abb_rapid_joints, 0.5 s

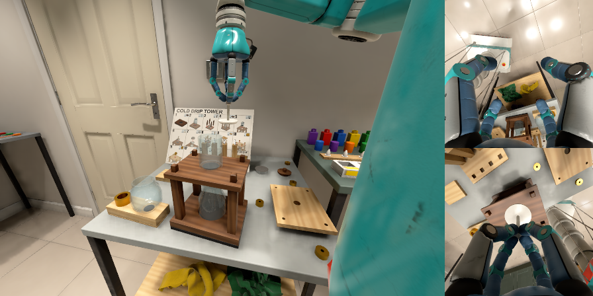R joints 70 91 -49 121 -73 97 96, 362 -364 329, 1 1 -100, -69 72 0, 6, tips 0 -10 122, 9 0 123, 0 10 123, -11 0 123. L joints 95 94 -65 131 -60 96 111, 307 319 378, 1 0 -100, 63 77 0, 77, tips 0 45 123, 45 0 123, 0 -46 123, -46 0 123. Torso joints 441. Base. Head -50 20. Camera 136 -71 335, 61 -72 -34, -77 -64 0
T_ROB_R: MoveAbsJ [70.2,90.8,-49.2,121.2,-72.7,97.0,95.9], vmax, fine, tool0;
T_ROB_R: g_MoveTo 6.1;
T_ROB_R: Set_thumb [0.0,-9.8,122.1];
T_ROB_R: Set_index [8.8,0.0,122.6];
T_ROB_R: Set_middle [0.0,9.8,122.6];
T_ROB_R: Set_ring [-10.7,0.0,122.5];
T_ROB_L: MoveAbsJ [95.4,94.3,-64.5,130.7,-60.4,96.2,111.1], vmax, fine, tool0;
T_ROB_L: g_MoveTo 77.5;
T_ROB_L: Set_thumb [0.0,45.4,122.7];
T_ROB_L: Set_index [45.0,0.0,122.7];
T_ROB_L: Set_middle [0.0,-45.5,122.8];
T_ROB_L: Set_ring [-46.1,0.0,123.3];
Set_torso [441.2];
Set_base [0.0,0.0,0.0];
Set_head [-49.9,19.9];

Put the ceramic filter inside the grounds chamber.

T_ROB_R: MoveAbsJ [73.4,79.7,-50.0,122.3,-75.2,99.2,97.4], vmax, fine, tool0;
T_ROB_R: g_MoveTo 0.0;
T_ROB_R: Set_thumb [0.0,12.0,106.5];
T_ROB_R: Set_index [-22.4,0.0,96.4];
T_ROB_R: Set_middle [0.0,-21.4,96.5];
T_ROB_R: Set_ring [20.5,0.0,97.4];
T_ROB_L: MoveAbsJ [95.4,94.3,-64.5,130.7,-60.4,96.2,111.0], vmax, fine, tool0;
T_ROB_L: g_MoveTo 77.7;
T_ROB_L: Set_thumb [0.0,45.3,122.7];
T_ROB_L: Set_index [45.3,0.0,122.5];
T_ROB_L: Set_middle [0.0,-46.1,122.7];
T_ROB_L: Set_ring [-46.0,0.0,123.4];
